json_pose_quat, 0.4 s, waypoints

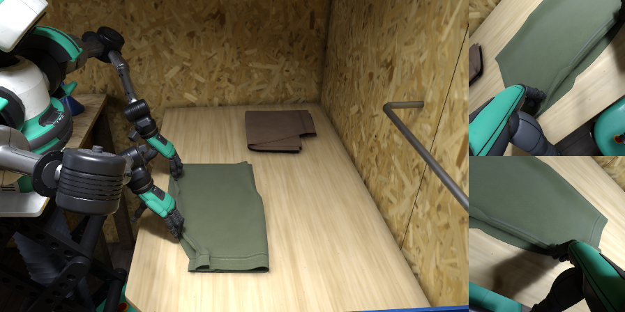R 310 -42 40, -30 2 -95, 95 -6 -30, 96, tips 15 -13 123, 21 106 124, 4 106 126, -13 107 121, -29 104 102. L 286 202 39, -30 2 -95, -95 6 30, 96, tips 15 12 123, 21 -106 124, 4 -107 125, -13 -107 122, -27 -102 103. Base. Camera 505 -848 773, 2 84 -54, 100 -4 -2
{"right": {"position": [0.310, -0.042, 0.040], "rotation": [0.112, -0.722, -0.675, 0.106], "gripper": 0.096, "thumb": [0.015, -0.013, 0.123], "index": [0.021, 0.106, 0.124], "middle": [0.004, 0.106, 0.126], "ring": [-0.013, 0.107, 0.121], "little": [-0.029, 0.104, 0.102]}, "left": {"position": [0.286, 0.202, 0.039], "rotation": [0.102, 0.677, -0.720, -0.112], "gripper": 0.096, "thumb": [0.015, 0.012, 0.123], "index": [0.021, -0.106, 0.124], "middle": [0.004, -0.107, 0.125], "ring": [-0.013, -0.107, 0.122], "little": [-0.027, -0.102, 0.103]}, "base": [0.000, 0.000, 0.000]}

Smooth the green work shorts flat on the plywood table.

{"right": {"position": [0.299, -0.041, 0.039], "rotation": [0.112, -0.722, -0.675, 0.107], "ring": [-0.012, 0.107, 0.121]}, "left": {"position": [0.275, 0.203, 0.039], "ring": [-0.012, -0.107, 0.122], "little": [-0.028, -0.105, 0.102]}}
